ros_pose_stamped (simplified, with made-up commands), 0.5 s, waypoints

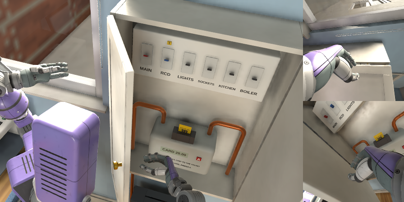R 393 101 170, -61 75 -26, 77 63 0, 21, tips 15 29 124, 21 64 125, 4 65 125, -12 77 122. L 215 415 432, 70 -62 37, -72 -58 39, 26, tips 15 -26 124, 20 -67 126, 4 -67 125, -13 -67 122. Camera 42 -436 1031, 41 63 -66, 87 -49 7
right_pose: {position: {x: 0.3933, y: 0.1009, z: 0.1703}, orientation: {x: -0.341, y: -0.717, z: -0.258, w: 0.551}}
right_gripper: {position: 0.0205}
right_thumb: {thumb_x: 0.0152, thumb_y: 0.0291, thumb_z: 0.1243}
right_index: {index_x: 0.0213, index_y: 0.0645, index_z: 0.1250}
right_middle: {middle_x: 0.0043, middle_y: 0.0647, middle_z: 0.1252}
right_ring: {ring_x: -0.0125, ring_y: 0.0775, ring_z: 0.1216}
left_pose: {position: {x: 0.2146, y: 0.4150, z: 0.4317}, orientation: {x: 0.557, y: -0.081, z: 0.692, w: 0.452}}
left_gripper: {position: 0.0260}
left_thumb: {thumb_x: 0.0152, thumb_y: -0.0262, thumb_z: 0.1241}
left_index: {index_x: 0.0205, index_y: -0.0671, index_z: 0.1255}
left_middle: {middle_x: 0.0042, middle_y: -0.0672, middle_z: 0.1249}
left_ring: {ring_x: -0.0128, ring_y: -0.0674, ring_z: 0.1219}

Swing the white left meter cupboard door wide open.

right_pose: {position: {x: 0.3909, y: 0.1007, z: 0.2262}, orientation: {x: -0.341, y: -0.717, z: -0.258, w: 0.550}}
right_gripper: {position: 0.0197}
right_thumb: {thumb_x: 0.0151, thumb_y: 0.0297, thumb_z: 0.1245}
right_index: {index_x: 0.0211, index_y: 0.0636, index_z: 0.1252}
right_ring: {ring_x: -0.0125, ring_y: 0.0685, ring_z: 0.1216}
left_pose: {position: {x: 0.2067, y: 0.4150, z: 0.4850}, orientation: {x: 0.557, y: -0.082, z: 0.692, w: 0.452}}
left_gripper: {position: 0.0262}
left_thumb: {thumb_x: 0.0152, thumb_y: -0.0265, thumb_z: 0.1239}
left_index: {index_x: 0.0203, index_y: -0.0666, index_z: 0.1254}
left_middle: {middle_x: 0.0043, middle_y: -0.0672, middle_z: 0.1249}
left_ring: {ring_x: -0.0126, ring_y: -0.0668, ring_z: 0.1212}
